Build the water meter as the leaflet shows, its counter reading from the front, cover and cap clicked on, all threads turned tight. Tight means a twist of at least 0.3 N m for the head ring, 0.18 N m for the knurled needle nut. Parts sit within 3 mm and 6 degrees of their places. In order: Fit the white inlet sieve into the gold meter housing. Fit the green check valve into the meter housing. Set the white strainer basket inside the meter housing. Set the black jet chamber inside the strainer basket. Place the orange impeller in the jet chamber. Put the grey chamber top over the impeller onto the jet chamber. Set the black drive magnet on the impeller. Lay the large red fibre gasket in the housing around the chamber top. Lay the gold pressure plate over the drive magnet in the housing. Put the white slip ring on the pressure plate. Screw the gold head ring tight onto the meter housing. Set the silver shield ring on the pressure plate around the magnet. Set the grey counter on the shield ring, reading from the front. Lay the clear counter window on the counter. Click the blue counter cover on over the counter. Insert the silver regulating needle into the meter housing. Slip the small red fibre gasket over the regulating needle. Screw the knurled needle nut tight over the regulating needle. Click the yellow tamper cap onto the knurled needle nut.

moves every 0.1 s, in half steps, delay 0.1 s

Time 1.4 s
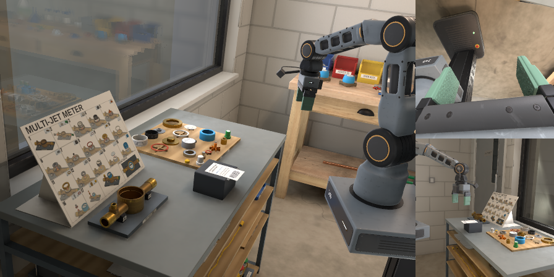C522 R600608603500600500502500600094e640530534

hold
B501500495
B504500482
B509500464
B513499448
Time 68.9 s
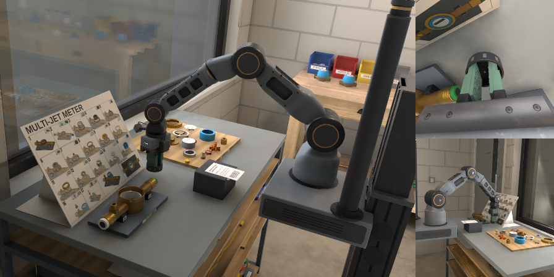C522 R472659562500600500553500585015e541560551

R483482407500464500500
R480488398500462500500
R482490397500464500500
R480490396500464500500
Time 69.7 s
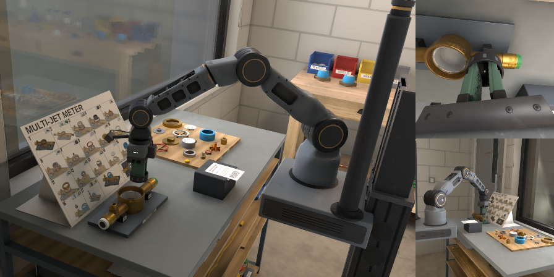C522 R464653520500600501503499600015e538565531

R490506441500474500500
R495516474499484502500
R500514493
hold
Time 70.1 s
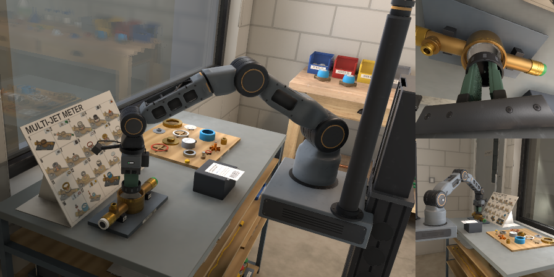C522 R462655509500600501486499599015e537569527

R500500500
hold
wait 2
R499504502
R499508502
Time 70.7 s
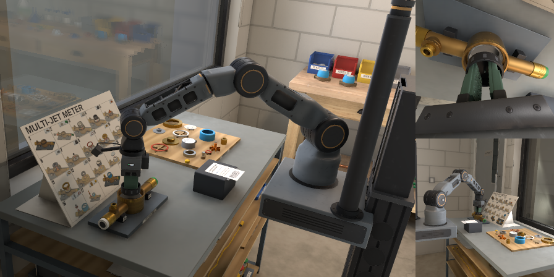C522 R462655509500600501486499599015e537569527

R499512502
R502512501
R500512500
R500510500
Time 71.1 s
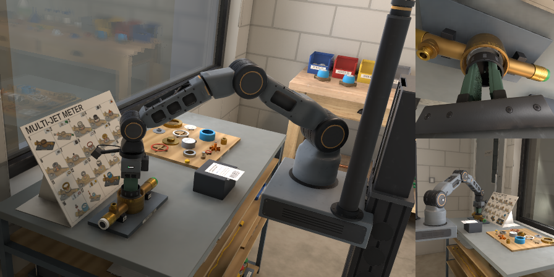C522 R462657509500600501486499599015e536570527

R500510500
R500512500
R500512500
R500512500
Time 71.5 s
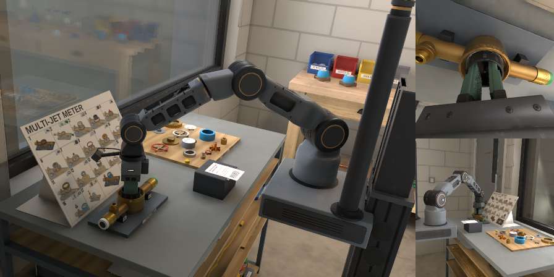C522 R462660509500600501486499599015e536571527

R500512500
R500512500
R500510500
R500510500
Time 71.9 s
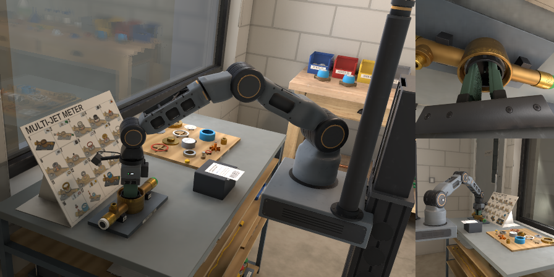C522 R462662509500600501486499599015e535572527

R500512500
R500512500
R500510500
R500508500
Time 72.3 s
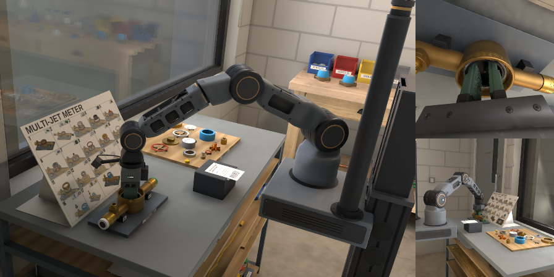C522 R462665509500600501486499599015e534574526

hold
hold
R500504500498500499494
hold
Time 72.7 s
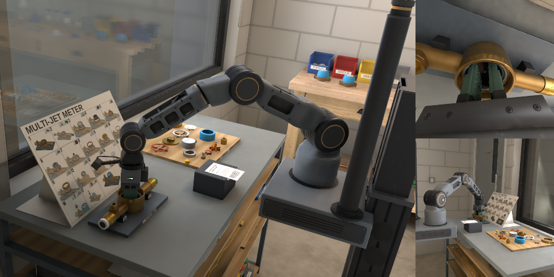C522 R462665509500600500486500599015e534574526

R502504501500500500494
hold
R500500500
hold
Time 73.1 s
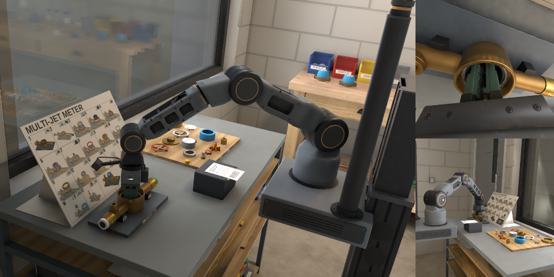C522 R462666509500600500486500599008e534574526

R500494500
R500480500
R501462505
R510440522
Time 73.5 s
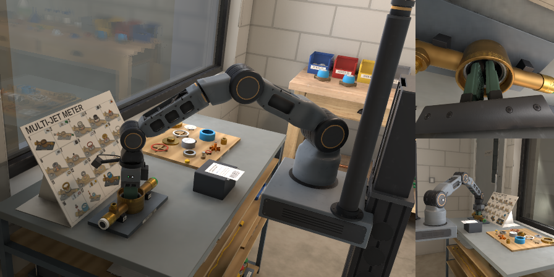C522 R462660510500600500486500599008e535572527

R523436544
R537460568
R548490588501500498513
R550506596
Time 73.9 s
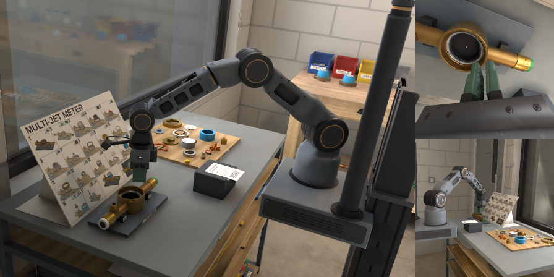C522 R469653523500600500486500599008e542560534

R552506597
R552506597500502500500
R552506597
R552506597
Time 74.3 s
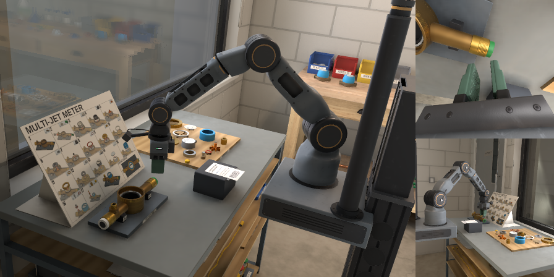C522 R480655543500600500487500599021e548552543

R552506597
R551506595
R551506595
R550506596
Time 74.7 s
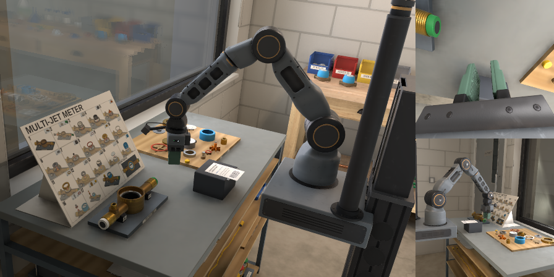C522 R492656564500600500487500599021e553548552

R550506596
R552506597
R550506596501502498500
R550506596
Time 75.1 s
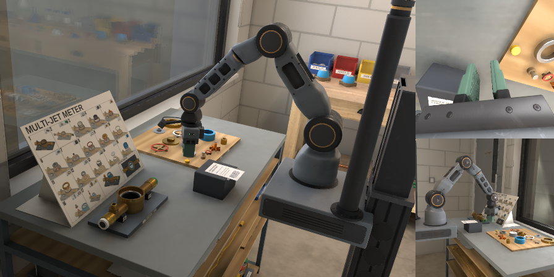C522 R503657584500600500488500599021e558546562

R550506596
R553506596
R553506596
R550506596
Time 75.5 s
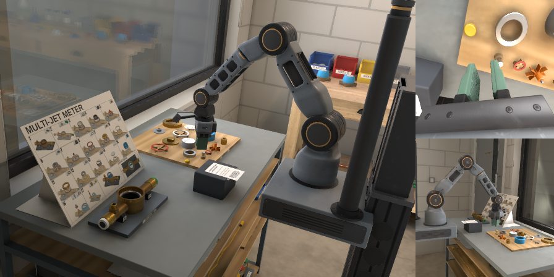C522 R514659605501600500488500599021e562547572

R549506595
R548506593500502500500
R546506584
R533504563
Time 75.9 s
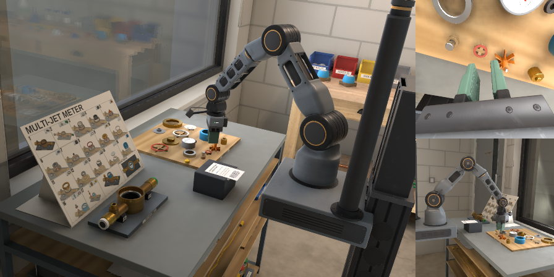C522 R525660624500600499489501599021e566549581

R519502539
R509500517
hold
R500500500
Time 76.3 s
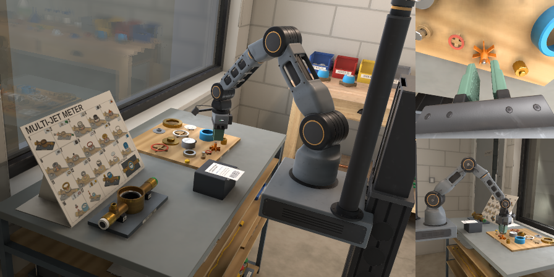C522 R527660629501600500489501599021e567550584

hold
R497504501
R492516498
R490528497
R492532498
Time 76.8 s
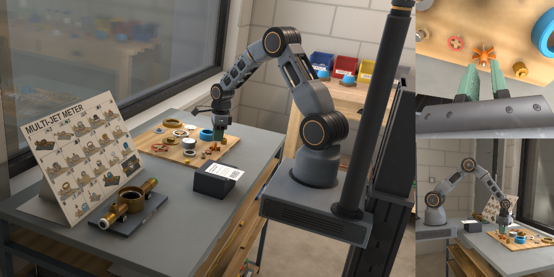C522 R526663629501600500489500599021e566552585

R496528500
R498516499
hold
hold
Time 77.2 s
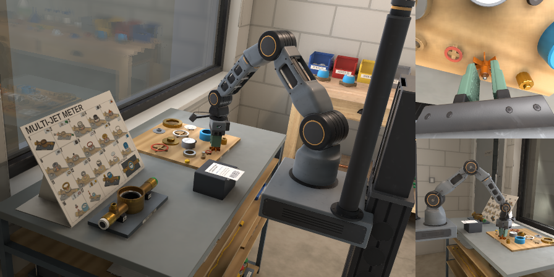C522 R526667629501600500489500599021e564554586

R500500500500500500487
hold
hold
hold
hold
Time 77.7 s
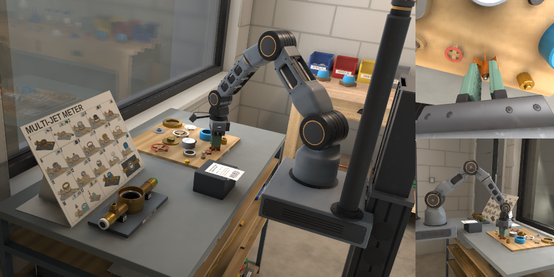C522 R526667629501600500489500599011e564554586

hold
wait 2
R500484500
R498468496
R486460473
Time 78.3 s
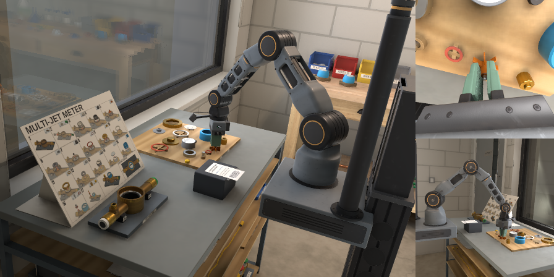C522 R525664629501600500489500599011e565553585

R470462443500498500500
R458472420
R453486410500496500500
R450494406
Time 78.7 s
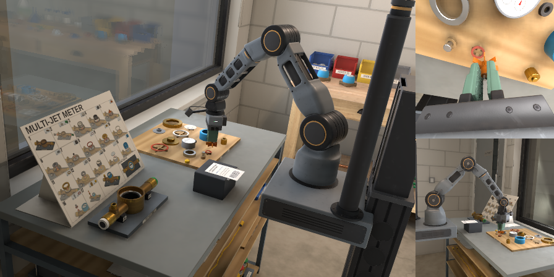C522 R519658616501600500488500599011e564548575

R451494405500498500500
R451494405500498500500
R450494406499496502500
R450494406499496502500
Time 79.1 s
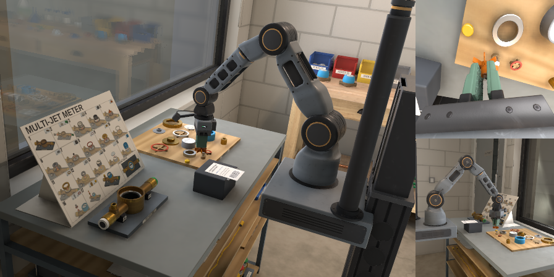C522 R507657594501600501485500599011e560546566

R451492405
R450492404500498500500
R450494406498496499500
R450496406
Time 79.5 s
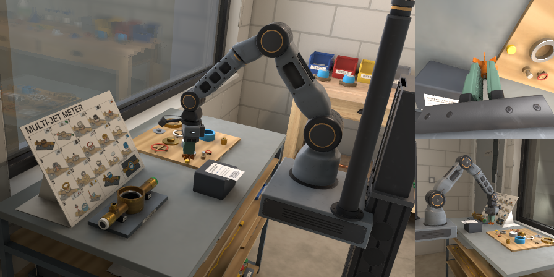C522 R497655576501600501483499599011e555547556

R450494406499496502500
R450492406
R450492406500498500500
R450494406498496499500
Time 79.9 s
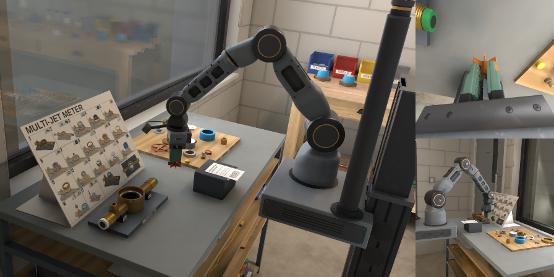C522 R487654556500600501481499598011e551549547

R450494406
R450494406499498502500
R449494405499498502500
R451494405500496500500
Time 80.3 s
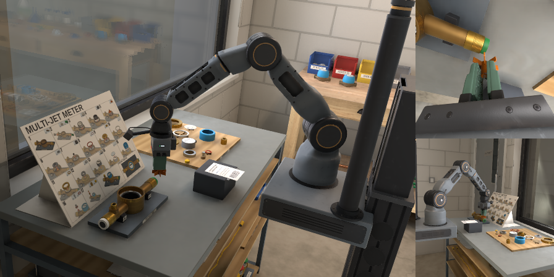C522 R474653533500600501479500598011e545555538

R450494406500496500500
R451494409
R454494416499498502500
R469500438
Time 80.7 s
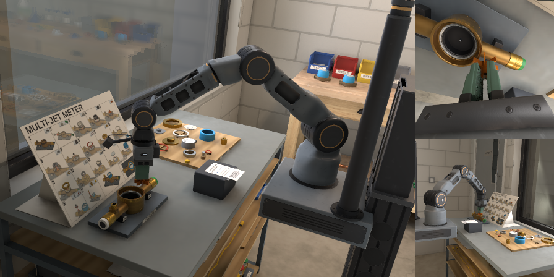C522 R465652516501600501477499597011e539564529

R482508464500498500500
R492508486
hold
hold
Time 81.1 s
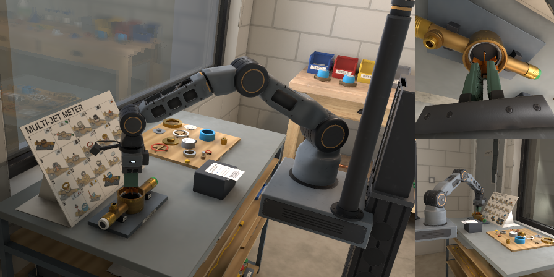C522 R461653509501600501476499597011e537568527

hold
hold
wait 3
R499500502
hold
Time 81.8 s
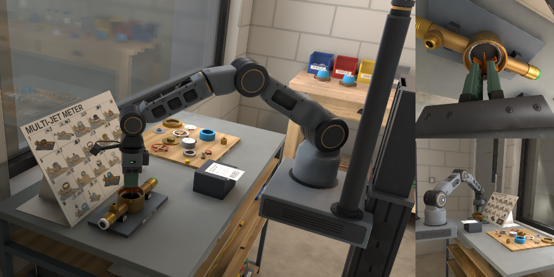C522 R462653509500600501476499597011e537568527

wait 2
R500502500
R500506500
R500510500
R500512500
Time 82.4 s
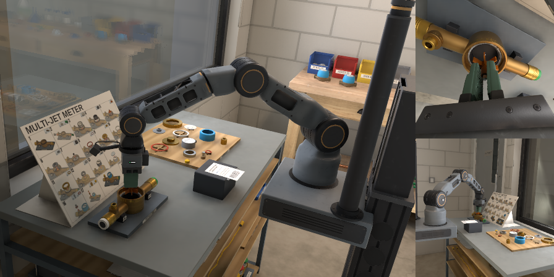C522 R461654509500600501476499597011e537569527

R500512500
R500510500
R500510500
R500512500
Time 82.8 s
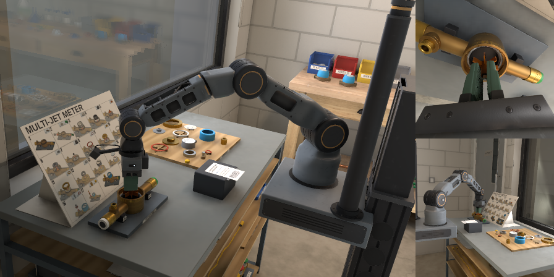C522 R461656509500600501476499597011e536570527

R500512500
R502512501
R502512501
R500512500
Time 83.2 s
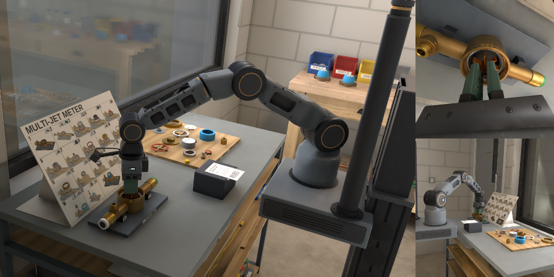C522 R462659509500600501476499597011e536571527

R500510500
R500510500
R500512500
R500512500
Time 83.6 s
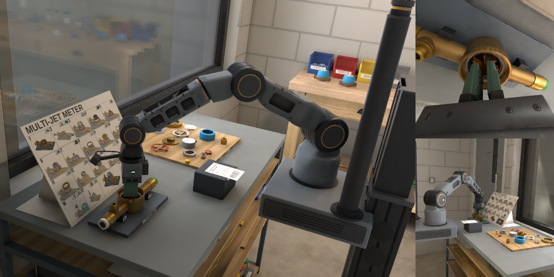C522 R462661509500600501476499597011e535572527

R500510500
hold
hold
R500502500500500500506
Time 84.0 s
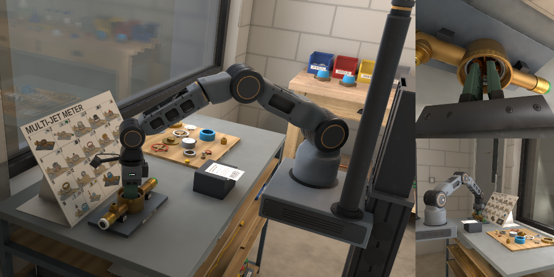C522 R462662509500600501476499597011e535573526

hold
hold
hold
hold
hold
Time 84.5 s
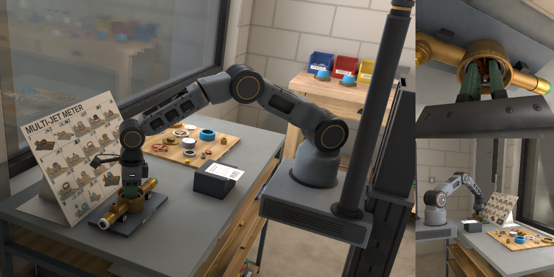C522 R462663509500600501476499597017e535573526

R500494500
R500480500
R500464507500498500500
R503454530502490501500
R507458555505480503513
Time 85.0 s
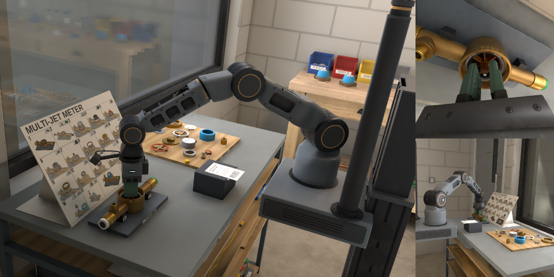C522 R462658510500600501474499597017e537569528

R513480581509472505500
R514500599511466504500
R515508606511464504500
R514508608512464503500
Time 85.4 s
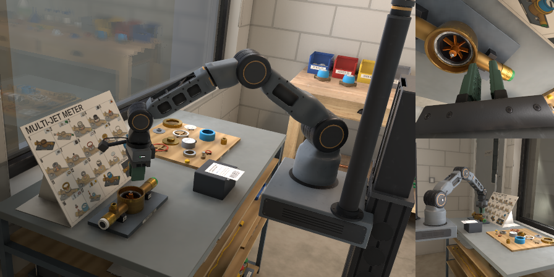C522 R464654528496600507454492589025e540561536

R515510606512464503500
R513510605512464503500
R515508606515466502500
R515508606516466500500
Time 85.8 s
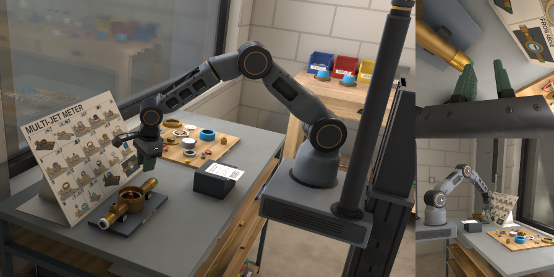C522 R467656551492599514433484572030e542558544

R513508605514464499500
R511508604514464499500
R509508605517466498500
R506508605517466498500
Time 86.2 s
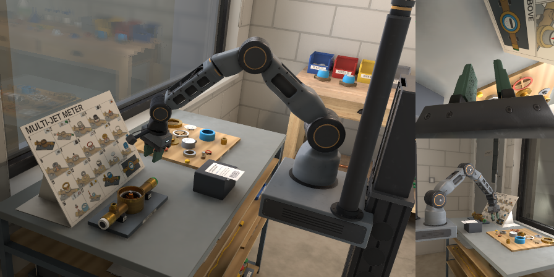C522 R470658573487597522416478550030e544557553

R503510606517466498500
R500508607516466496500
R495508604516466496500
R491508606518466497500
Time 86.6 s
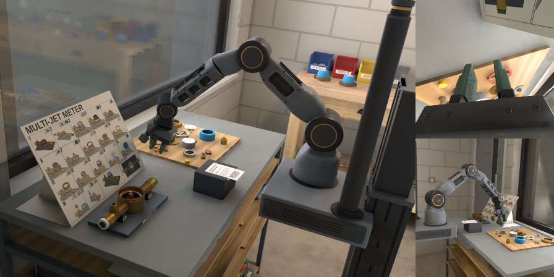C522 R471660598482594530405476521030e543560563

R490508605519466495500
R490506605519466495500
R487506606519468495500
R487506606520468493500
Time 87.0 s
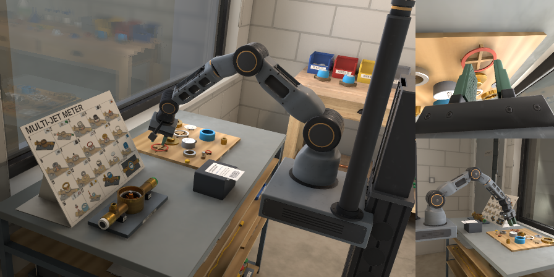C522 R469662618478591536403478497030e542567572

R487508606519468490500
R487508606519468490500
R488508604520468493500
R488506604521470491500
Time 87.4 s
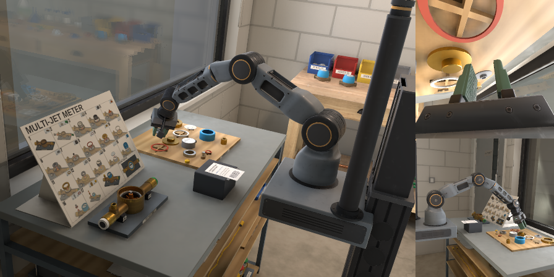C522 R467663641475587543405487471030e542578582

R487506601521470491500
R488506592518472492500
R491506567513480494500
R494502543509488496500
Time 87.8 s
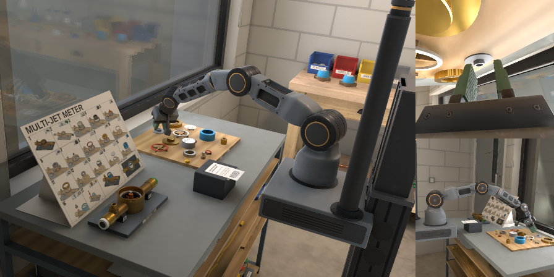C522 R465665661471582549413498451030e542592590

R494500518
hold
hold
hold
R500500500
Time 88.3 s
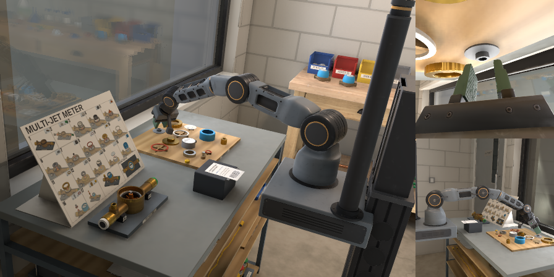C522 R464665665470581550415500448030e542594591

R498502503
R494506510
R491512516
R496520511
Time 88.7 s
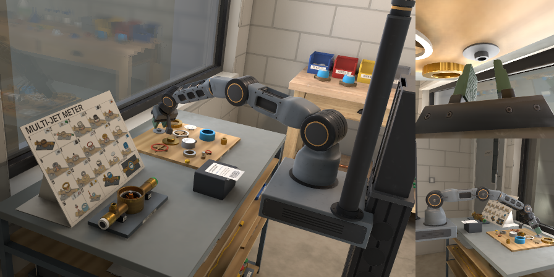C522 R463666667470581550414500448030e542599592

R500520504
R499512502
hold
hold
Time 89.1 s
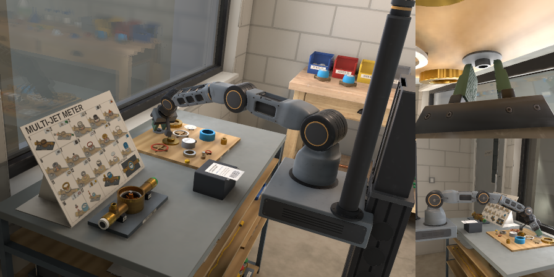C522 R463669668470581550414500448030e541603592

R501500498501500498486
hold
R498500499500500500500
hold
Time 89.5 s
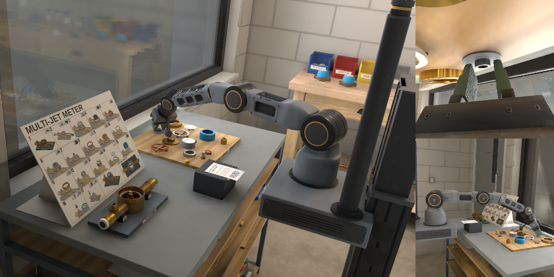C522 R463669667470581551414501448025e541603592

hold
hold
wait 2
R501484498
R502470489
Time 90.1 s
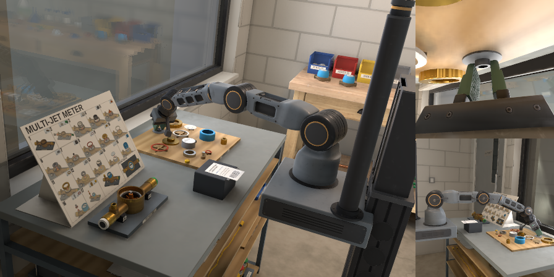C522 R463668667470581550414501448021e541602592

R506468455498506499500
R511478418497514498500
R512484396497516498500
R515490391497516498500
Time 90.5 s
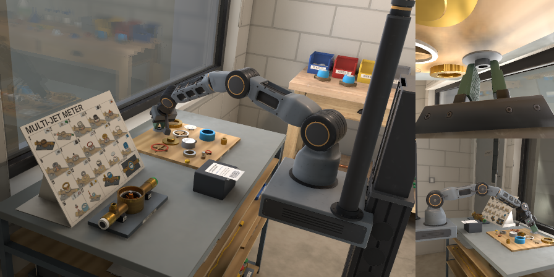C522 R464663653474582551411500455021e541584585

R515492391497518498500
R514492388498518499500
R514492388498518499500
R514492388497518498500
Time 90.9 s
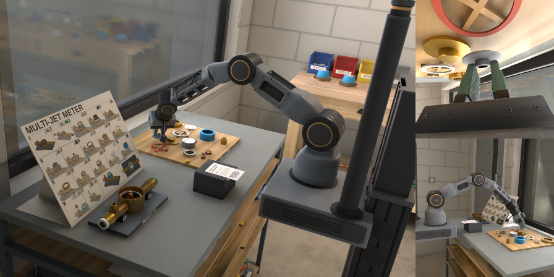C522 R468661626482583553405500468021e540571573

R513492390497518498500
R513492390498518499500
R512492389498518499500
R510492388498516499500
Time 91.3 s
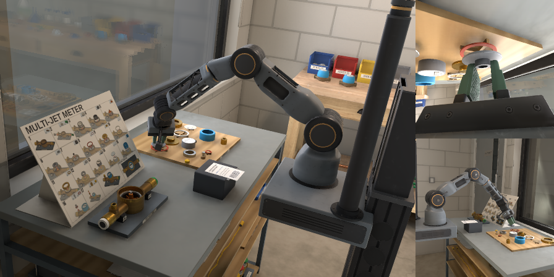C522 R470659606488584554402500478021e540564561

R507492388498516499500
R503492388501518498500
R498492388501518498500
R495492389500518500500
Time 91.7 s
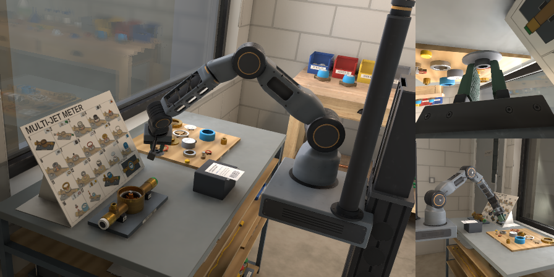C522 R471657582495583555400501490021e539562549

R493492389500518500500
R490492390500516500500
R487492391501516498500
R487492391501516498500
